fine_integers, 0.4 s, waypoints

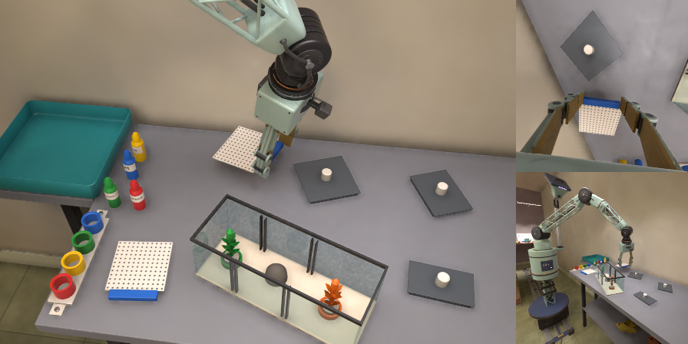R 761 587 881, -13 20 -97, -42 -90 -13, 93. Base. Camera 830 -215 1653, -9 69 -72, 99 13 0
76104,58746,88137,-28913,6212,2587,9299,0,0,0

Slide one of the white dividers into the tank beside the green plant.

77459,54805,97945,-26925,4993,-3037,8442,11,-3,0
